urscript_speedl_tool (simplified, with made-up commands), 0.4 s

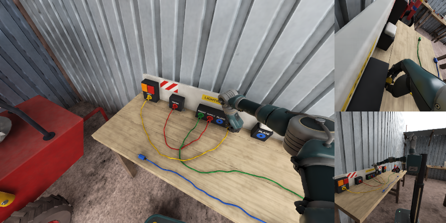R 369 577 437, -8 98 18, 74 18 -65, 13, tips 14 33 124, 24 62 126, 5 61 124, -10 43 56, -22 41 51. Base. Camera 622, 0 71 70, 100 0 0

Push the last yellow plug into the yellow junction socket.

speedl(in_tool([0.015, -0.011, 0.002, 0.00, 0.00, 0.00]), a=5)
rq_move(255)
set_thumb([-0.001, 0.005, -0.001])
set_index([0.002, 0.004, 0.003])
set_middle([-0.001, 0.001, 0.003])
set_ring([0.000, 0.000, 0.000])
set_little([0.000, 0.000, 0.000])
set_base([0.000, 0.000, 0.000])
